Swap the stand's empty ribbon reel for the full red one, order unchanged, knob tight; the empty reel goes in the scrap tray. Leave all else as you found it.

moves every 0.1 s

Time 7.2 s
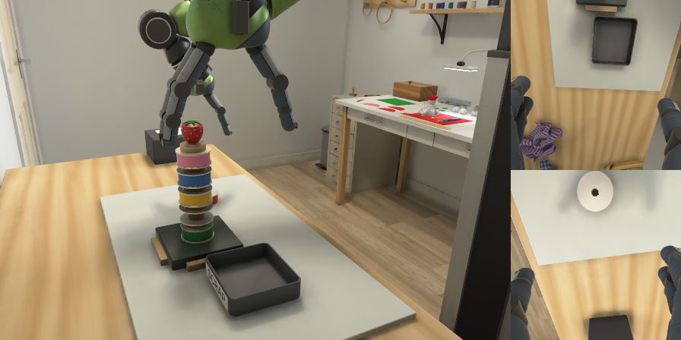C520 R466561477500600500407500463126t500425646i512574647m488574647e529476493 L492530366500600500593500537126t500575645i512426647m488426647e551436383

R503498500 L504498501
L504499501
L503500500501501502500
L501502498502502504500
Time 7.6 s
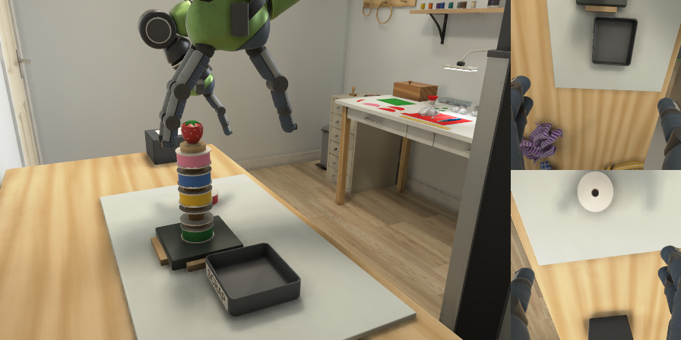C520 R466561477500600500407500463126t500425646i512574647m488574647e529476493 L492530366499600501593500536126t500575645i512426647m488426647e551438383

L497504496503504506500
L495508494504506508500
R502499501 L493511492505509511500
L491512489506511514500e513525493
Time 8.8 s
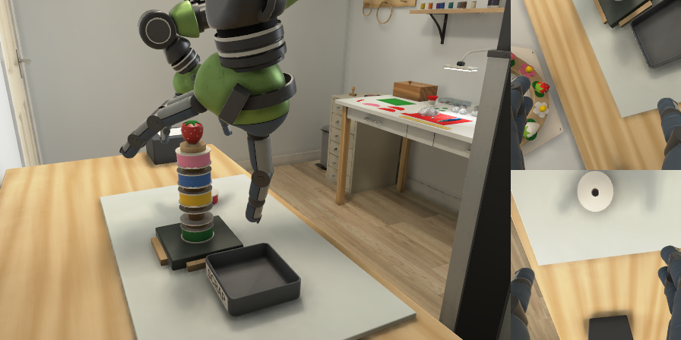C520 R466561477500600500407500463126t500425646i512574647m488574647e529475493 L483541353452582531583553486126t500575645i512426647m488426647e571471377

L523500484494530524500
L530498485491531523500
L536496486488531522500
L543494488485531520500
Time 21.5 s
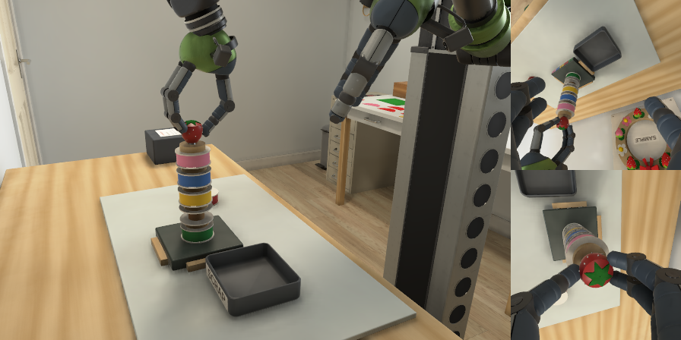C520 R474540411475596487414472458026t500477645i512520646m488520646e520464481 L526524373458590513470500405103t500561646i512441647m488441647e606508443

R497499502501429500500
R497499501500428500500
R497499501500428500500
R497499500500428501500
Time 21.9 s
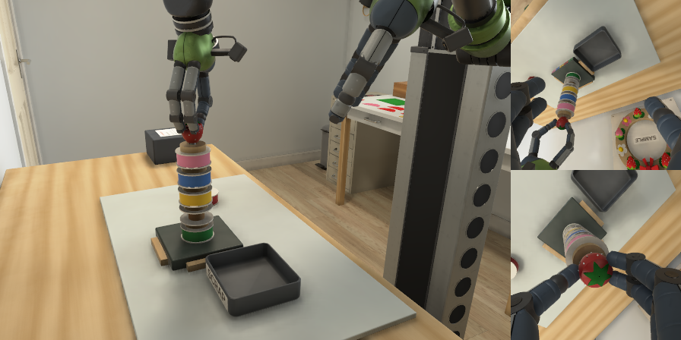C520 R474540411494596473474472407026t500477645i512519646m488519646e519463480 L526524373458590513470500405103t500561646i512441647m488441647e606508443

R497499499500429501500
R498499498500429501500
R498499498499429501500
R499499498499428501500
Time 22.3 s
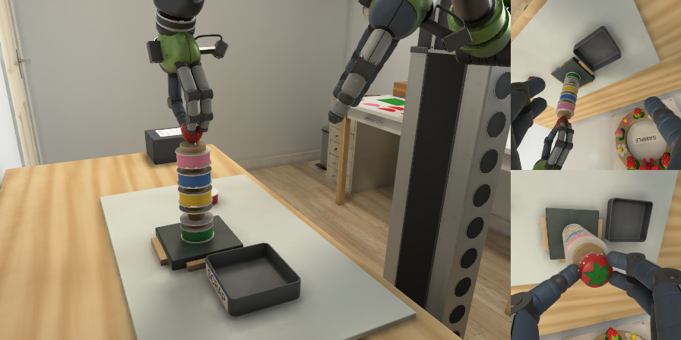C520 R473540411519596479560472425026t500477645i512519646m488519646e520463480 L526524373459590513470500405103t500561646i512441647m488441647e606508443

R499499498499428501500
R500499497499428502500
R501499497499429501500
R502499497498429501500
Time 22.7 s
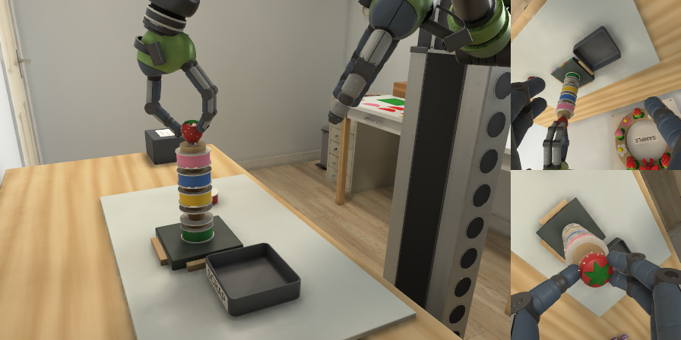C520 R473540411528596497595472486026t500477645i512519646m488520646e521466482 L526524373459590513470500405103t500561646i512441647m488441647e606508443

R502499498498430501500
R502499498498435501500
R502499499499445501500
R502499499499464500500
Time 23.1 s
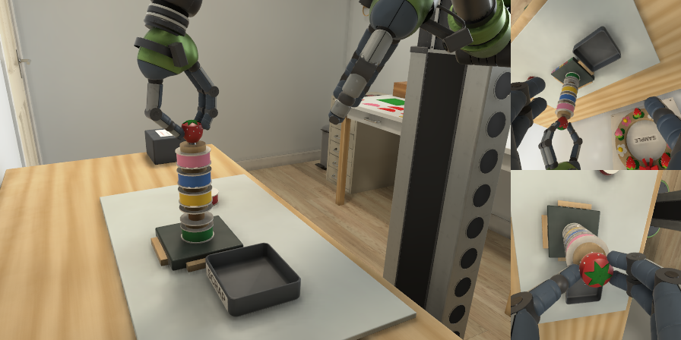C520 R473540411522596517578472556026t500477644i512520646m488520646e522469483 L526524373459590513470500405103t500561646i512441647m488441647e606508443

R502499500499482500500i500491497m500491497
Rt500517495
hold
Rm500490497
hold
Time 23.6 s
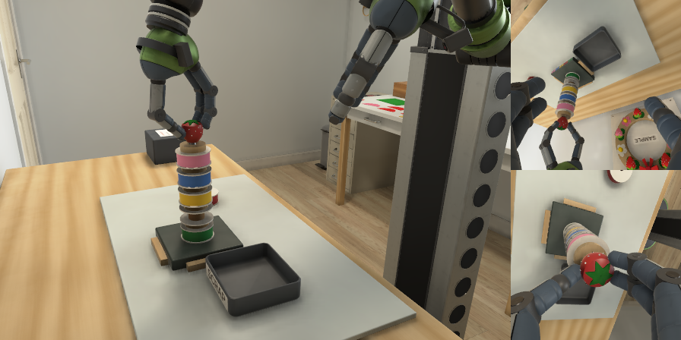C520 R473540410519596520568472568026t500478645i512521646m488521646e522469483 L526524373459590513470500405103t500561646i512441647m488441647e606508443

Rt500508498i500495499m500495499
R501499501499502500500t500499500i500499500m500499500
R501499501500504500500t500498500i500501500m500501500
R501500501500508500500t500497500i500503500m500503500
R501500501500517500500t500497500i500504500m500504500
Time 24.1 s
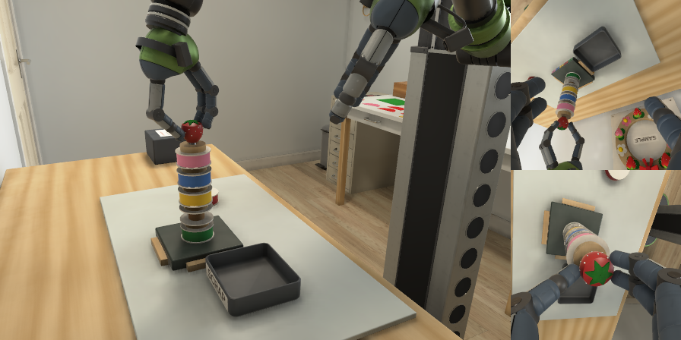C520 R473540410520596519571472565030t500475645i512522647m488522646e522468483 L526524373458590513470500405103t500561646i512441647m488441647e606508443

R500500502500531500500t500494500i500507500m500507500
R499498503500546500500i500507500
R499498504500559500500i500505500
R500498505500567501500i500502500m500502500
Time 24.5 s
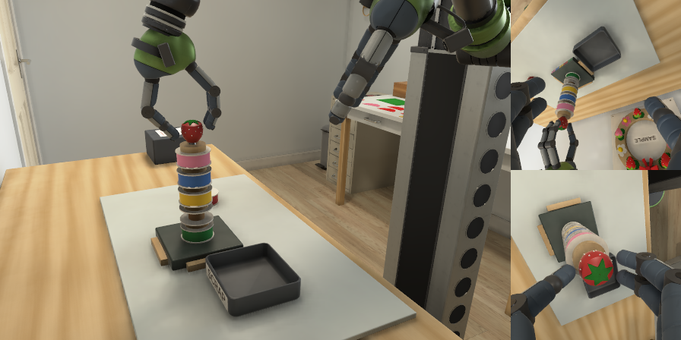C520 R473540410528596506594472517043t500470645i512530647m488529646e521467482 L526524373459590513470500405103t500561646i512441647m488441647e606508443

R501499505500571501500
R501499504500573501500
R501499504500573501500
R502499504500573501500
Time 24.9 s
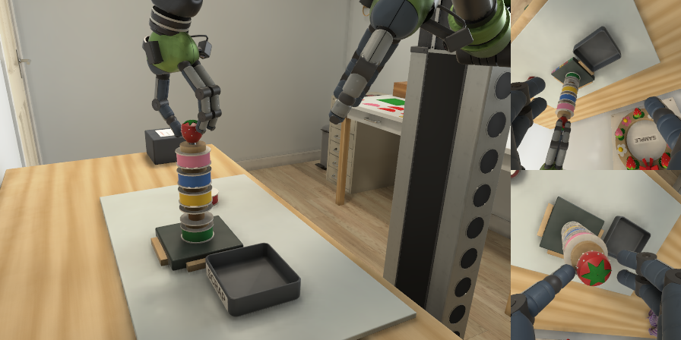C520 R473540411522596482574472439043t500469645i512530647m488529646e521466481 L526524373459590513470500405103t500561646i512441647m488441647e606508443

R502499504501573500500
R503499503500573500500
R503498503500573500500
R503499503501573500500
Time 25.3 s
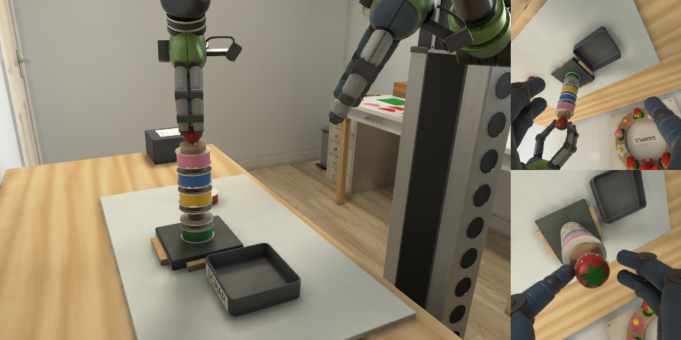C520 R474541410500596472501472404043t500469645i512530647m488529646e521465481 L526524373459590513470500405103t500561646i512441647m488441647e606508443

R503498503501573500500
R503498502500573500500
R503499502500572500500
R502499501500572499500
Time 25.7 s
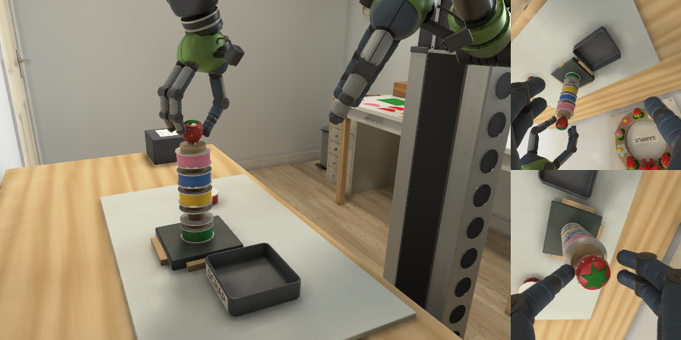C520 R474541410479596482428472437043t500469645i512530647m488529646e520464481 L526524373459590513470500405103t500561646i512441647m488441647e606508443

R502498500500573499500
R502499500500573499500
R502499500500573500500
R501499501500573500500
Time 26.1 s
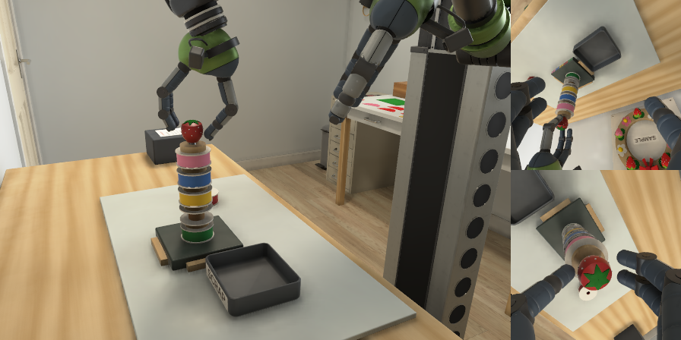C520 R474540410473596504405472514043t500469645i512530647m488529646e520464481 L526524373459590513470500405103t500561646i512441647m488441647e606508443

R500499500499573500500
R500499500499573500500
R500499500499573500500
R499499501500573500500
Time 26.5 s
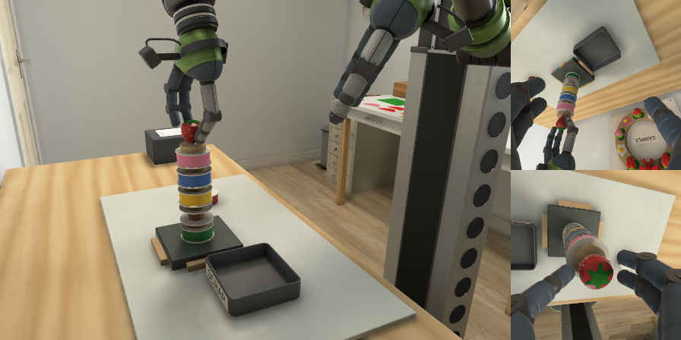C520 R474540410485596524450472582043t500469645i512530647m488529646e521467482 L526524373459590513470500405103t500561646i512441647m488441647e606508443

R499499501499573500500
R499499501499568501500
R499499501499561501500
R500498501499546501500
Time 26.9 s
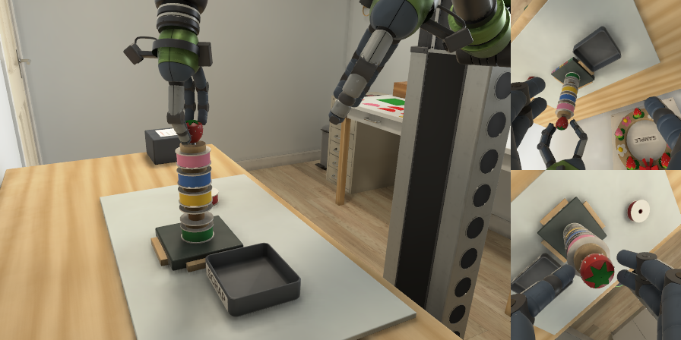C520 R473540410506596527523472593043t500469645i512530647m488529646e521469483 L526524373459590513470500405103t500561646i512441647m488441647e606508443

R501499501500527500500
hold
hold
hold
hold
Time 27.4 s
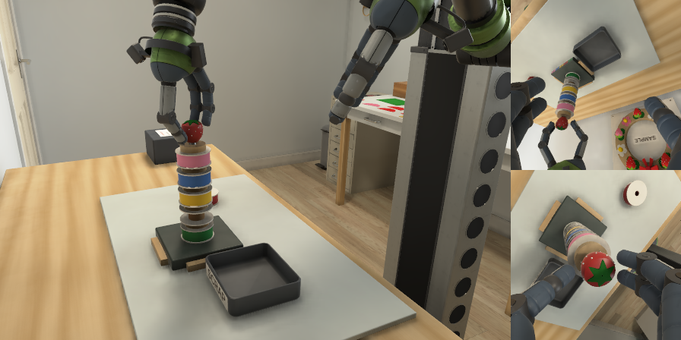C520 R473541410511596526538472588043t500469645i512530647m488529646e522468483 L526524373459590513470500405103t500561646i512441647m488441647e606508443

R501498503499499500500t500504500i500496500m500496500
R501498505499497500500t500509500i500495500m500495500
R501498505499496500500t500504500i500495500
R501499504500494500500t500504500i500495500m500495500
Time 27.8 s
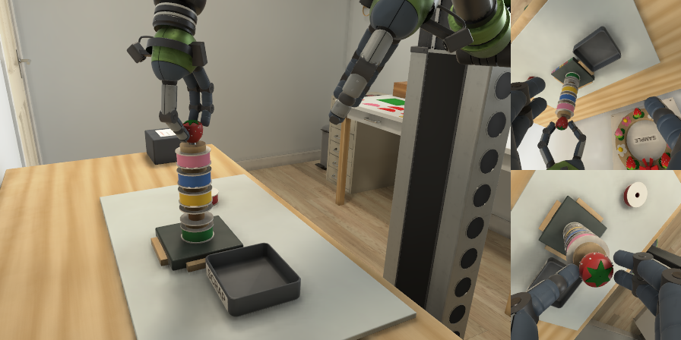C520 R473540410510596525535473590034t500475645i512526647m488526646e522470484 L526524373459590513470500405103t500561646i512441647m488441647e606508443

R501499502500491500500t500499500i500495500m500495500
R501499501500486500500i500499500m500499500
R502499502500474500500t500504499i500498499m500499499
R503499502500461500500t500510497i500495498m500495498
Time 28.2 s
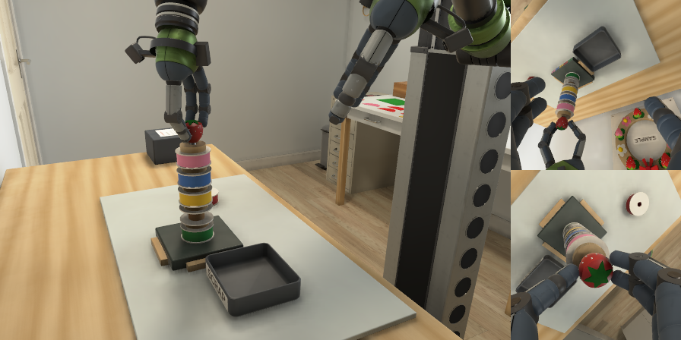C520 R473540410507596526525473593031t500474645i512522647m488522646e522470484 L526524373459590513470500405103t500561646i512441647m488441647e606508443

R503499502500446500500t500512497i500493498m500493498
R503499503500436499500t500512496i500493498m500493498
R503498503500431499500t500513496i500493498m500492498
R502498504499429499500t500514496i500492498m500491498
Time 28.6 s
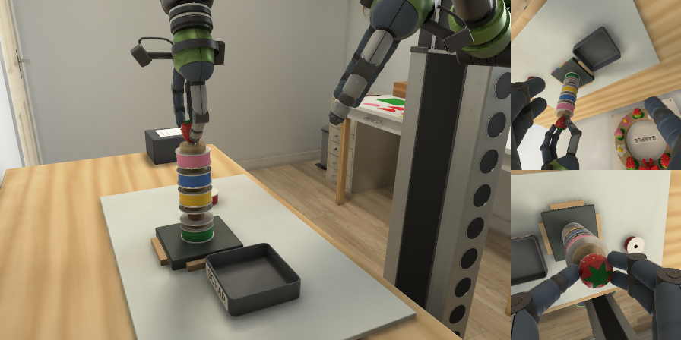C520 R474540410489596526465472589027t500476645i512520645m488521646e521468483 L526524373459590513470500405103t500561646i512441647m488441647e606508443

R502498505499428499500
R501498505500427499500t500515495m500491497
R500498505500427500500
R500498505500428500500
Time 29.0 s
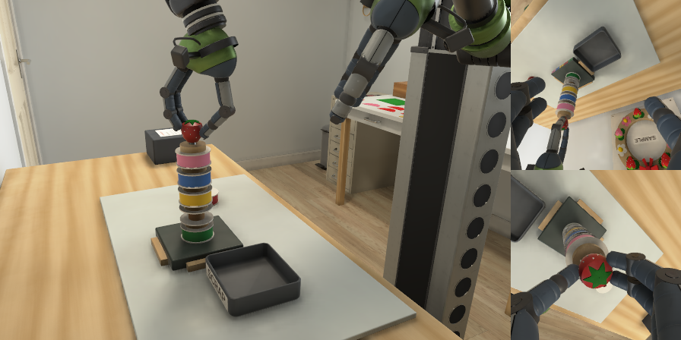C520 R474540410473596506406472522027t500476645i512519645m488521646e520466482 L526524373458590513470500405103t500561646i512441647m488441647e606508443

R499498505500428500500
R498498504501428500500
R498498504501428500500
R497498503501428500500
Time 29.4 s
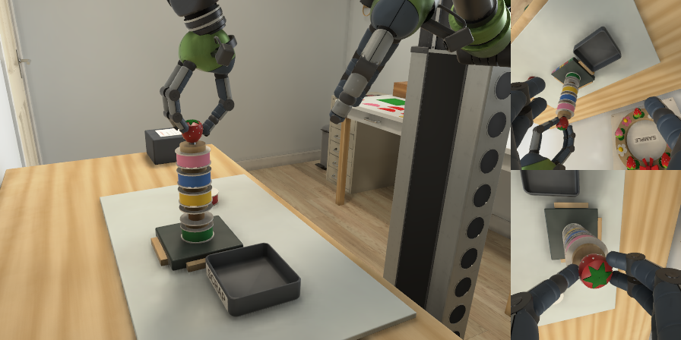C520 R474540411478596483422472444026t500476645i512519645m488520645e520464481 L526524373458590513470500405103t500561646i512441647m488441647e606508443

R497498503501428500500
R497498502501428501500
R497498502500428501500
R497498501500427501500
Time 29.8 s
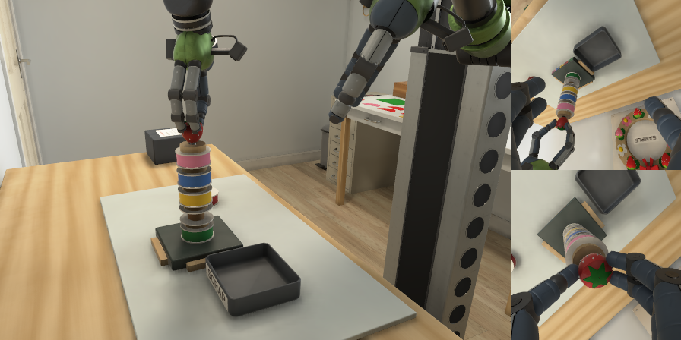C520 R474540411499596473491473404026t500476645i512519645m488520645e520463480 L526524373459590513470500405103t500561646i512441647m488441647e606508443

R497498500500427501500
R497498499500427502500
R498498499499428502500
R498498498499428501500
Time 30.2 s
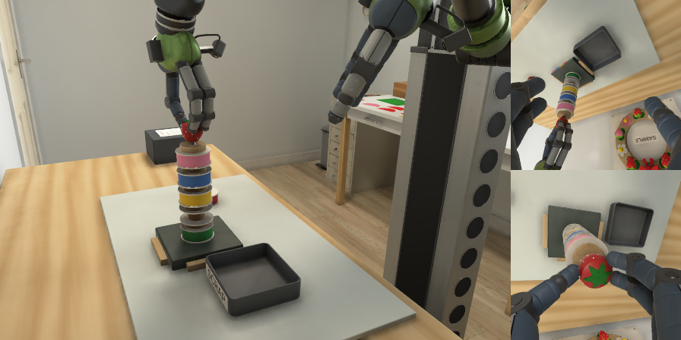C520 R474540411520596481567472431026t500476645i512519646m488521645e521466481 L526524373459590513470500405103t500561646i512441647m488441647e606508443

R499498498499428501500
R500498498499427501500
R501498498499427501500
R501498498498429501500
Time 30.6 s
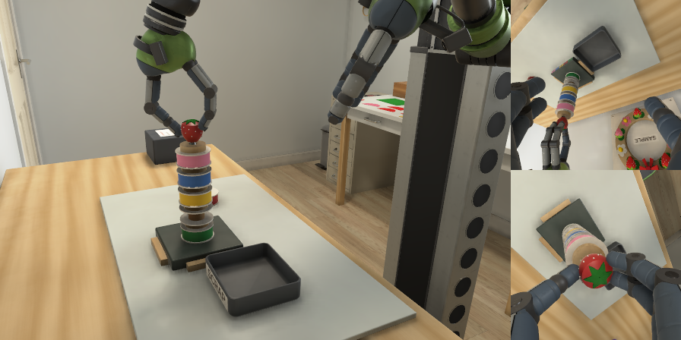C520 R473540411528596503596472506027t500476645i512519646m488521645e522468483 L526524373459590513470500405103t500561646i512441647m488441647e606508443

R502498498498435501500
R502498499498444501500
R502498499499463501500
hold
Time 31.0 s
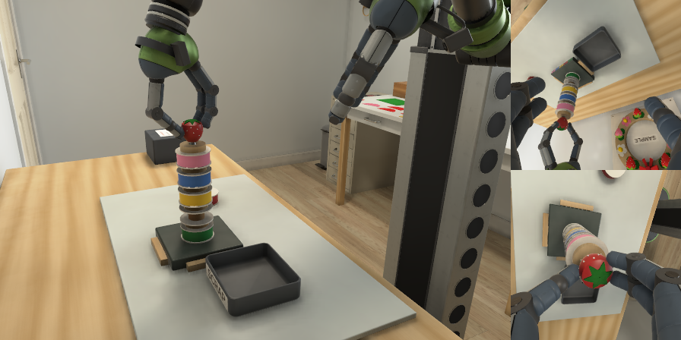C520 R473540411521596518574473562026t500476645i512519646m488521645e522470484 L526524373459590513470500405103t500561646i512441647m488441647e606508443

hold
hold
R501498501499500499500
hold
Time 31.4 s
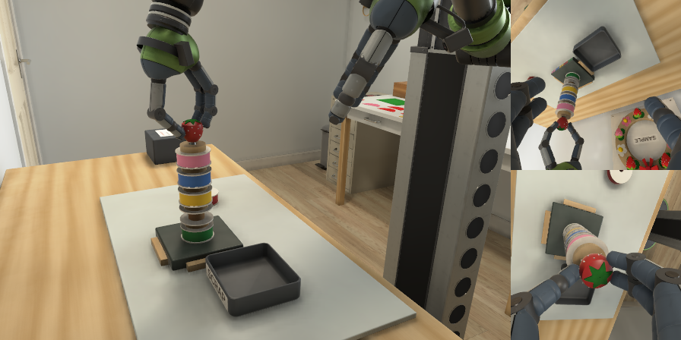C520 R473540411519596520568473568026t500477645i512519646m488521645e522470484 L526524373459590513470500405103t500561646i512441647m488441647e606508443

hold
R502498501
R502498501499503500500t500507498i500496499m500495499
R501499501500507500500t500499500i500499500m500499500
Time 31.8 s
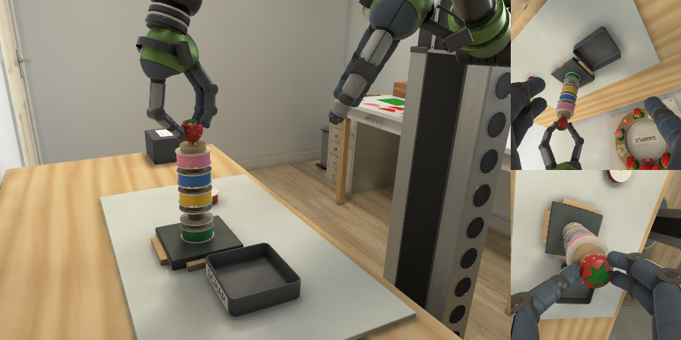C520 R473540411520596519569473567027t500476645i512520646m488521646e522470484 L526524373459590513470500405103t500561646i512441647m488441647e606508443

R501499501500517500500t500498500i500501500m500501500
R500499501500531500500t500497500i500503500m500503500
R500499502500546501500t500497500i500504500m500504500
R500499504500559501500t500495500i500508500m500506500
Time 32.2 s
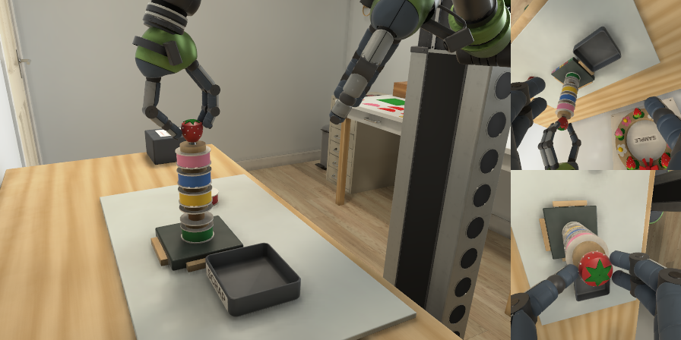C520 R473540410526596511589472536034t500473645i512523646m488525646e522468483 L526524373458590513470500405103t500561646i512441647m488441647e606508443

R500499505500568501500i500507500m500505500
R500499505500572501500m500504500
R500499504500573501500
R501499504500573500500m500502501
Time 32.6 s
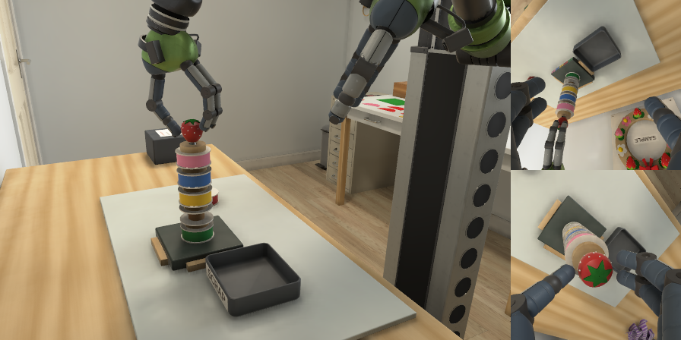C520 R473540411526596491590473467043t500469645i512529646m488529646e522468482 L526524373459590513470500405103t500561646i512441647m488441647e606508443

R502498503500573500500t500500501
R502498504500573500500
R503499503501573500500
R503499504501573500500
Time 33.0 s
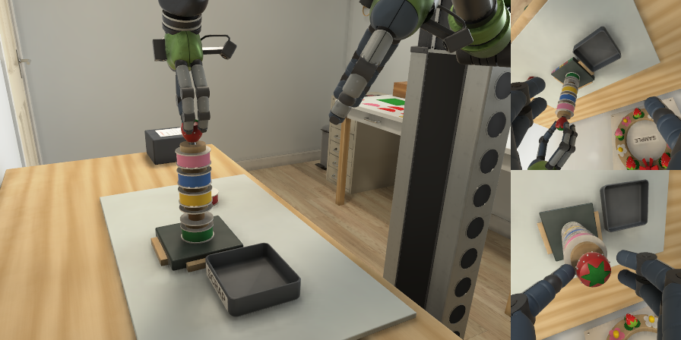C520 R474540411507596473523472407044t500469646i512529646m488530647e521466481 L526524373459590513470500405103t500561646i512441647m488441647e606508443

R503499503501573500500
R503498502500573500500
R503498502500573500500
R503499502500573500500i500501501
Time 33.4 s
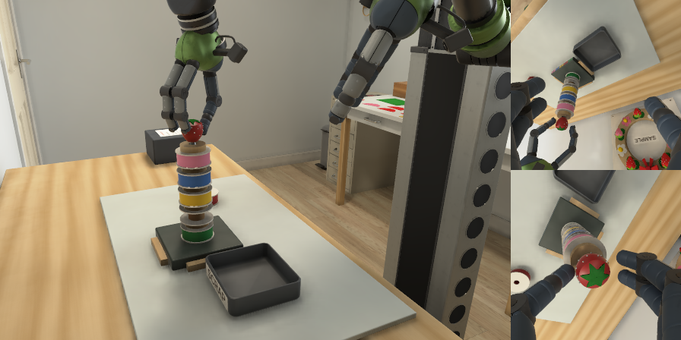C520 R474540411483596478443472422044t500469646i512529646m488530647e520464481 L526524373459590513470500405103t500561646i512441647m488441647e606508443

R502499501500573499500
R502499501500573499500
R501498500500573499500
R501499500500573500500
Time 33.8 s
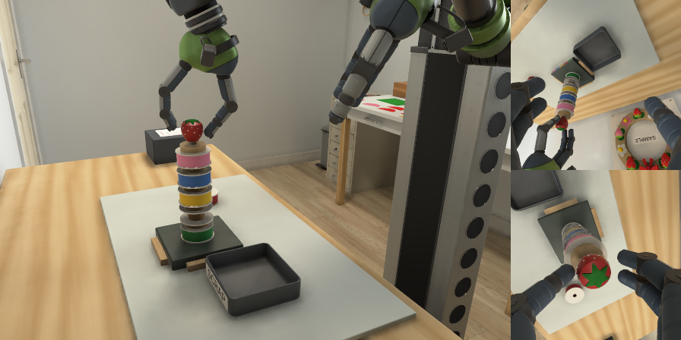C520 R474540410473596498404473493044t500469646i512531647m488530647e520465481 L526524373459590513470500405103t500561646i512441647m488441647e606508443

R501499500500573500500
R501499500500573500500
R500499500499573500500
R500499501499573500500
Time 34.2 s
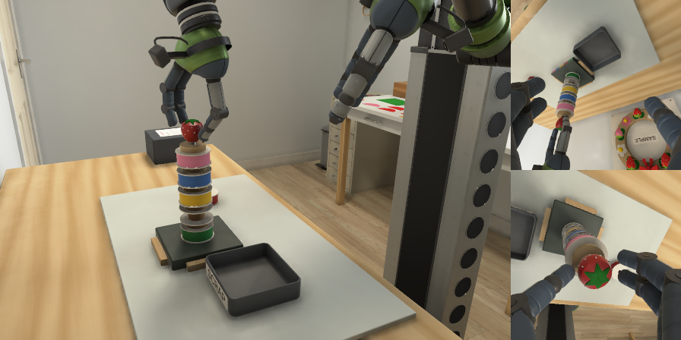C520 R474540410479596518426472561044t500469646i512530647m488530647e520466482 L526524373459590513470500405103t500561646i512441647m488441647e606508443

R499499501499573500500
R499499501499573500500
R499499500499568500500
R500499501499561500500
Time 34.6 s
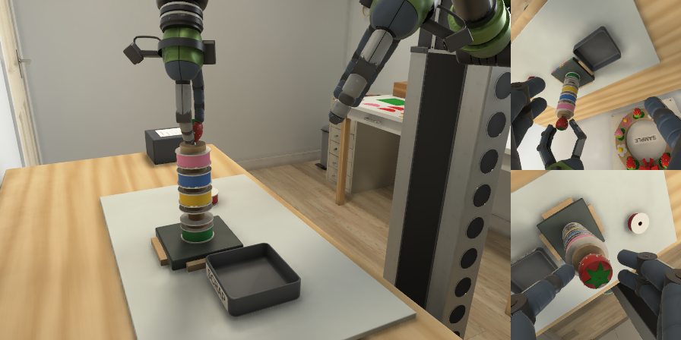C520 R473540410500596528498472596044t500469646i512530647m488530647e521469483 L526524373459590513470500405103t500561646i512441647m488441647e606508443

R500499501499546501500
R500499501500527501500
hold
hold
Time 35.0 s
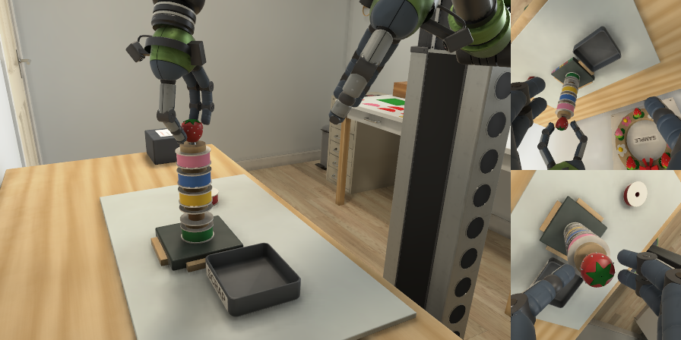C520 R473540410510596525537473589044t500469646i512530647m488530647e522469483 L526524373459590513470500405103t500561646i512441647m488441647e606508443

hold
hold
R502499503500499500500t500506500i500494500m500494500
R503499504500498499500
R503499504500496499500t500506500i500494500
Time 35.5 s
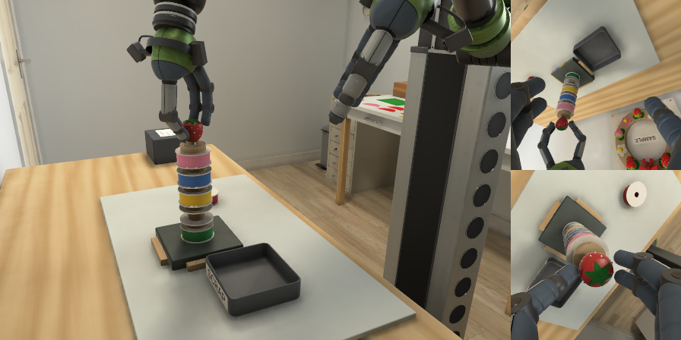C520 R474540410510596526536472589036t500473646i512527647m488527647e522469484 L526524373459590513470500405103t500561646i512441647m488441647e606508443

R502499503500495500500t500506500i500494500m500494500
R501499502500491500500t500502499i500498499m500499499
R502499502500485500500t500507498i500496499m500496499
R502499503500473500500t500512496i500493498m500493498
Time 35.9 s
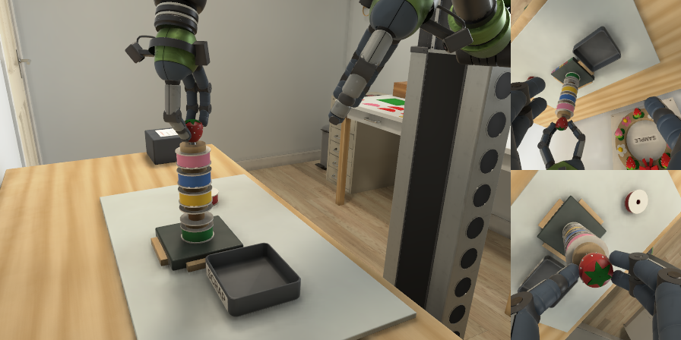C520 R474540410507596527524472593030t500476646i512522646m488522646e522469484 L526524373459590513470500405103t500561646i512441647m488441647e606508443

R503499503500461500500t500515495i500491497m500491497
R503499503500447500500m500491497
R503499503500436499500
R503498504500430499500m500493498
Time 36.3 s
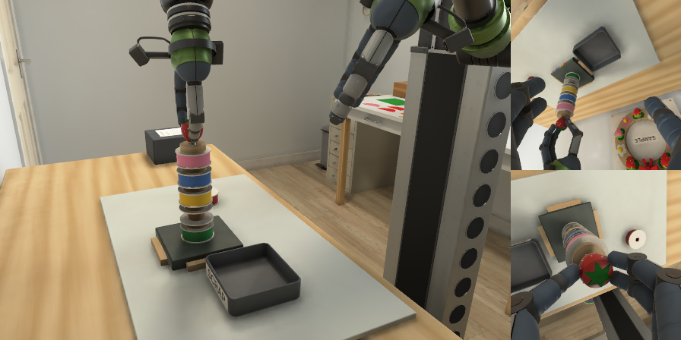C520 R474540410492596527474472592027t500476645i512520646m488521646e522469483 L526524373458590513470500405103t500561646i512441647m488441647e606508443

R503498504500428499500t500515495
R502498505500428499500
R501498505500427499500
R500498505500427499500
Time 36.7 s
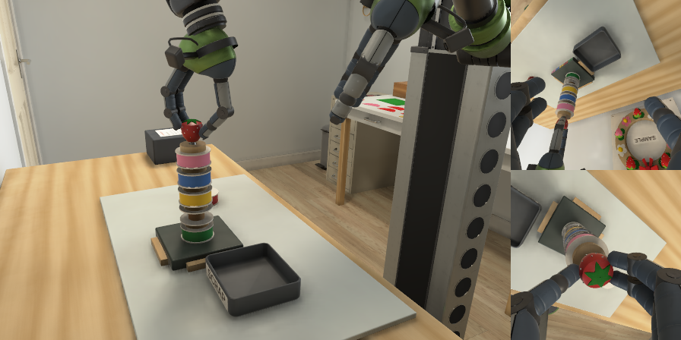C520 R474540411473596509409472532027t500477645i512520646m488521646e521467483 L526524373458590513470500405103t500561646i512441647m488441647e606508443

R500498505500427499500
R499498504500428499500
R499498504500428500500
R498498504500428500500
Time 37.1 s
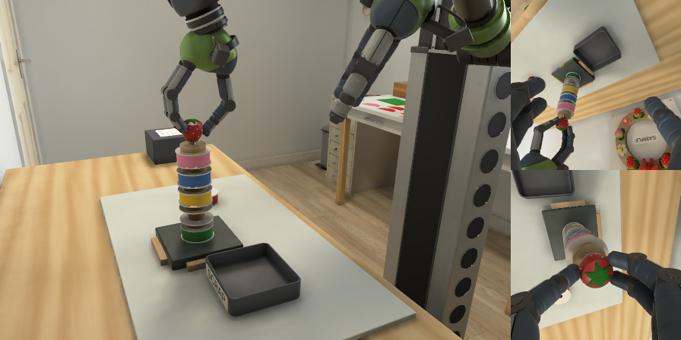C520 R474540411476596486417472453027t500477645i512520646m488521646e520465481 L526524373458590513470500405103t500561646i512441647m488441647e606508443

R498498503500427500500
R498498502501427500500
R498498502501427501500
R498498501500428501500
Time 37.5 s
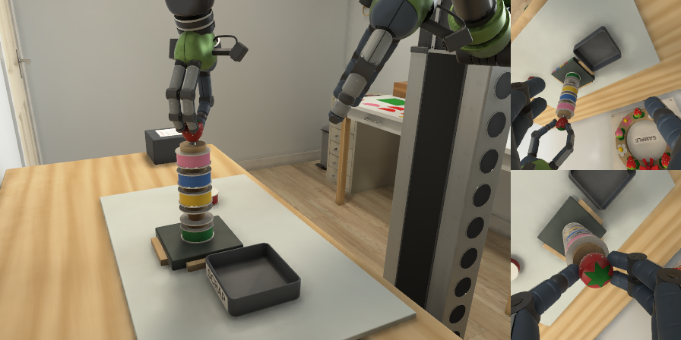C520 R474540411495596473481472406027t500477645i512520646m488521646e520465481 L526524373459590513470500405103t500561646i512441647m488441647e606508443

R498498500500427501500
R498498500500427501500
R499498499500427501500
R499498499500427501500
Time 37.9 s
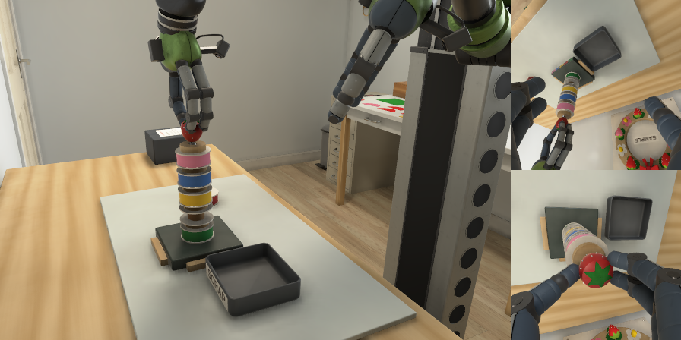C520 R473540411518596478559472424027t500477645i512520646m488521646e521466482 L526524373459590513470500405103t500561646i512441647m488441647e606508443

R500498498500427501500
R501498498499427501500
R501498498499427501500
R502498499499427501500
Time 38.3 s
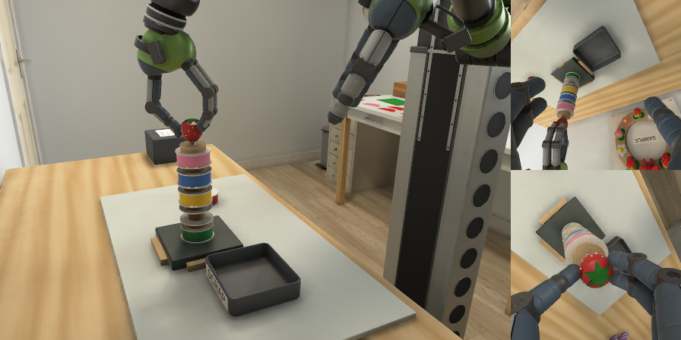C520 R473540411528596496595472485027t500477645i512520646m488521646e522468483 L526524373459590513470500405103t500561646i512441647m488441647e606508443

R503498499499429501500
R503498499499435501500
R503498500499444500500
R502498500499463500500
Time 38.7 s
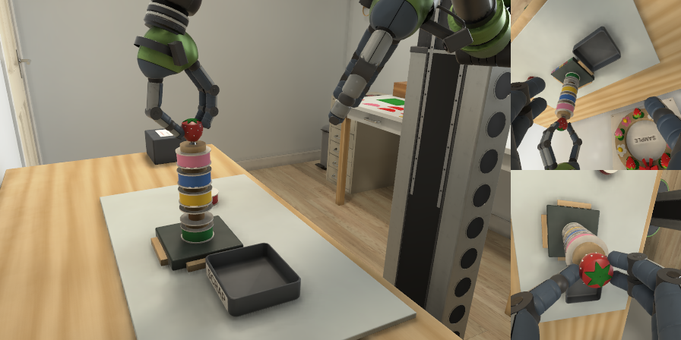C520 R473540411521596518574472561027t500477645i512520646m488521646e522470483 L526524373459590513470500405103t500561646i512441647m488441647e606508443

R502498501499481500500
hold
hold
hold
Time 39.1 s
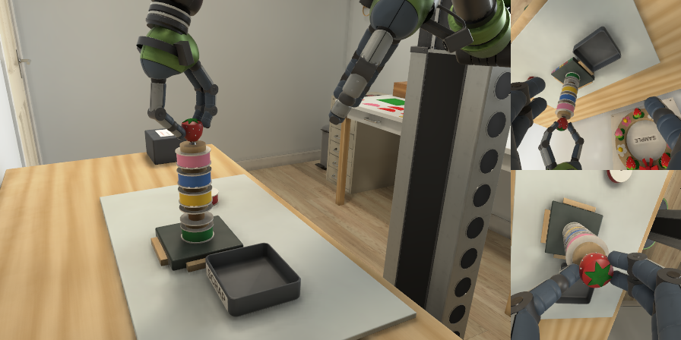C520 R473540411519596520567472568027t500477645i512520646m488521646e522470484 L526524373459590513470500405103t500561646i512441647m488441647e607508443

R502498502500504500500t500511496i500494498m500494498
R501498502500511500500t500504499i500498499m500498499
R501498502500525500500t500499500i500501500m500501500
R500498503500539500500t500498500i500502500m500502500
